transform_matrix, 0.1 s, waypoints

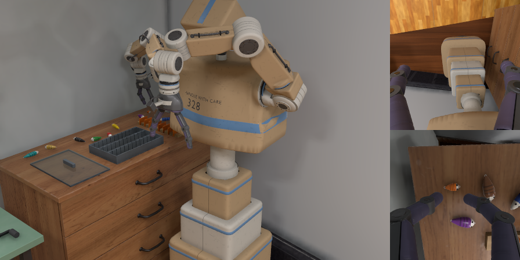R -289 -682 59, -20 3 -98, 11 99 1, 29, tips 0 -25 146, 0 20 146. L 400 81 294, 0 0 -100, 0 -100 0, 126, tips 0 75 146, 0 -74 147. Base. Camera 1382 948 856, -73 -57 -38, -62 79 0
right matrix: -0.975 0.107 -0.196 -0.289 0.103 0.994 0.028 -0.682 0.198 0.007 -0.980 0.059; gripper: 0.029; thumb: 0.000 -0.025 0.146; index: 0.000 0.020 0.146
left matrix: 1.000 0.000 -0.002 0.400 0.000 -1.000 0.001 0.081 -0.002 -0.001 -1.000 0.294; gripper: 0.126; thumb: 0.000 0.075 0.146; index: 0.000 -0.074 0.147
base: 0.000 0.000 0.000

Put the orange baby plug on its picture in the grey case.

right matrix: -0.971 0.122 -0.206 -0.297 0.119 0.993 0.027 -0.685 0.207 0.001 -0.978 0.059; gripper: 0.033; thumb: 0.000 -0.025 0.147; index: 0.000 0.024 0.147
left matrix: 1.000 0.000 -0.001 0.401 0.000 -1.000 0.001 0.081 -0.001 -0.001 -1.000 0.294
